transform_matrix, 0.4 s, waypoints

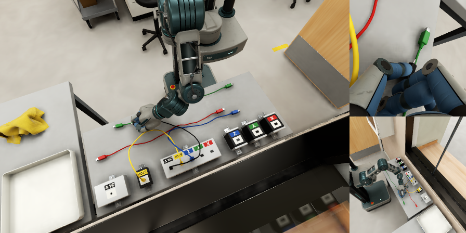R 395 -439 26, -17 -68 -71, -97 25 0, 7, tips 0 -3 155, -17 0 122, 0 23 160, 23 0 94. Base. Camera 692 -316 717, -38 7 -92, 27 96 -4
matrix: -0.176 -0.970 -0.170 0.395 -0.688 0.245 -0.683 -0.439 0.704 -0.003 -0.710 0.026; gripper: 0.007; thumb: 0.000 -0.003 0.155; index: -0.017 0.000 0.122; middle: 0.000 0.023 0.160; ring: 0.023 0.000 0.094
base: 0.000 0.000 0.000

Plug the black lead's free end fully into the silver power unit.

matrix: 0.259 -0.962 -0.082 0.428 -0.736 -0.141 -0.663 -0.429 0.626 0.232 -0.745 0.148; gripper: 0.000; thumb: 0.000 0.012 0.145; index: -0.025 0.000 0.108; middle: 0.000 0.000 0.148; ring: 0.023 0.000 0.098
